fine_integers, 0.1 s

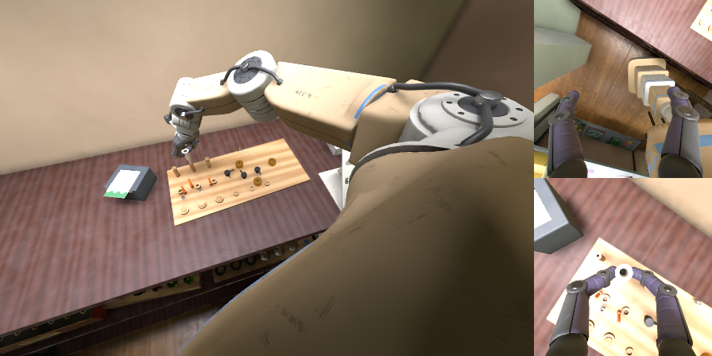R 635 -245 925, 47 3 -88, 7 -100 0, 14, tips 0 -15 146, 0 16 146. L 355 313 1280, 0 0 -100, 0 -100 0, 126, tips 0 75 146, 0 -74 147. Base. Head -48 53. Camera 67 -54 1470, 40 -44 -80, -74 -67 0
63467,-24479,92509,-30286,-1022,-7595,1403,0,-1466,14599,0,1598,14649,35530,31256,127971,31407,17,-31,12610,0,7455,14602,0,-7403,14656,0,0,0,-8394,9305

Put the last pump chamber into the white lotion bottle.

63502,-24491,94227,-30281,-1016,-7593,59,0,-1016,14452,0,921,14460,35537,31269,127967,31413,18,-33,12610,0,7455,14602,0,-7403,14656,3,3,0,-8394,9302
